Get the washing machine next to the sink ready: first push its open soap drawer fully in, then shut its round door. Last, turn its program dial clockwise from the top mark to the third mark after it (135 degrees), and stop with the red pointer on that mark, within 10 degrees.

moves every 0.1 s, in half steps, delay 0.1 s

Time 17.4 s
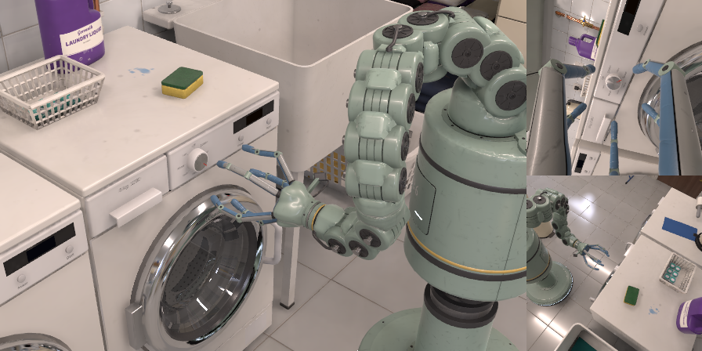C534 R488709561422500562464582455120t500434692i562480692m539553692r461553692l437480692e550661492

hold
hold
hold
hold
hold
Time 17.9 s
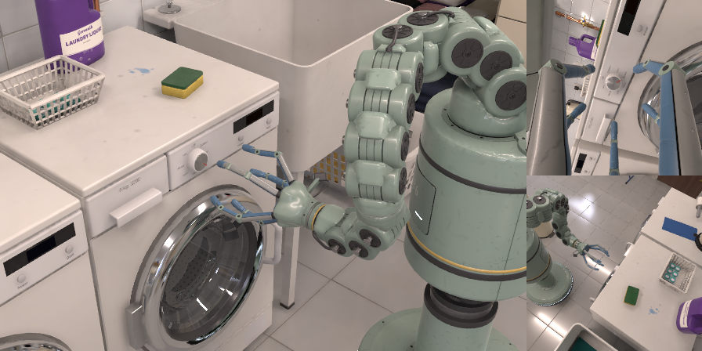C534 R488709561422500562464582455120t500434692i562480692m539553691r461553692l437480692e550661492

hold
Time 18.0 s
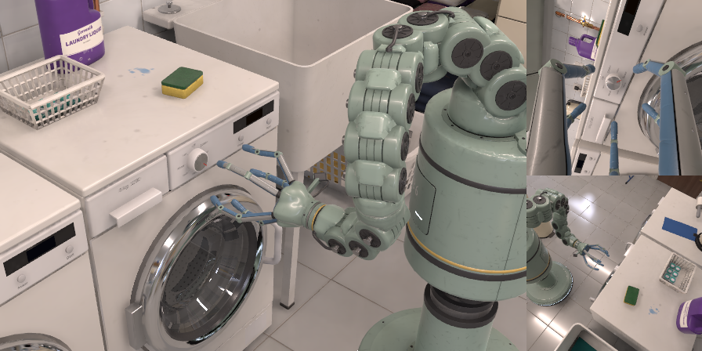C534 R488709561422500562464582455120t500434692i562480692m539553691r461553692l437480692e550661492

hold
hold
hold
hold
hold
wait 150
done
